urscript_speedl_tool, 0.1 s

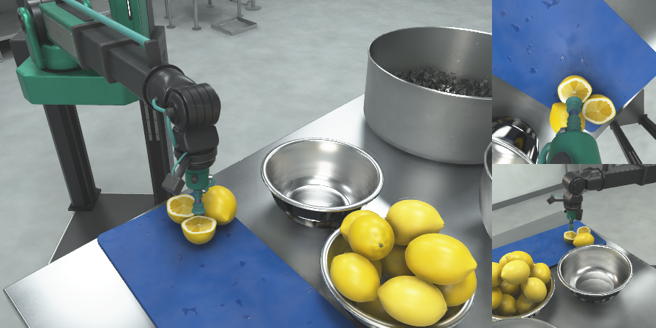R -84 537 607, -1 99 -13, -100 -1 5, 40. Camera 618, 0 58 81, 100 0 0

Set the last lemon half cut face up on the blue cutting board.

speedl(in_tool([0.013, -0.002, -0.114, 0.00, 0.00, 0.00]), a=5)
rq_move(0)
